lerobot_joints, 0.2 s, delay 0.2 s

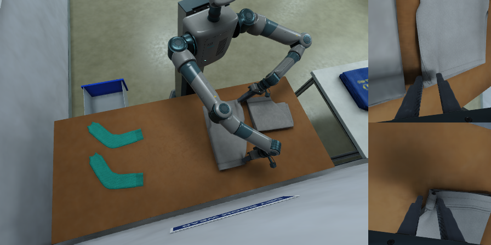R joints 82 3 -99 36 -96 89 -128, 774 -128 856, -7 -22 -97, -29 -93 23, 31. L joints 70 54 -94 127 88 -54 50, 404 118 857, -16 -53 -83, -25 -80 55, 30. Torso joints 724. Base. Camera 748 -632 2034, -31 23 -92, 52 86 4
{"right_j1.pos": 82.4, "right_j2.pos": 2.8, "right_j3.pos": -98.9, "right_j4.pos": 36.2, "right_j5.pos": -95.5, "right_j6.pos": 88.8, "right_j7.pos": -128.1, "right_grip.pos": 24, "left_j1.pos": 69.5, "left_j2.pos": 53.7, "left_j3.pos": -94.3, "left_j4.pos": 127.4, "left_j5.pos": 88.1, "left_j6.pos": -53.6, "left_j7.pos": 50.4, "left_grip.pos": 24, "t1.pos": 724.2, "forward.pos": 0.0, "left.pos": 0.0, "turn_left.pos": 0.0}

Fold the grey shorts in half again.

{"right_j1.pos": 85.5, "right_j2.pos": 9.9, "right_j3.pos": -95.5, "right_j4.pos": 49.1, "right_j5.pos": -93.1, "right_j6.pos": 87.9, "right_j7.pos": -123.1, "right_grip.pos": 32, "left_j1.pos": 78.4, "left_j2.pos": 52.5, "left_j3.pos": -94.2, "left_j4.pos": 131.2, "left_j5.pos": 88.3, "left_j6.pos": -62.8, "left_j7.pos": 58.8, "left_grip.pos": 31, "t1.pos": 723.9, "forward.pos": 0.0, "left.pos": 0.0, "turn_left.pos": 0.0}
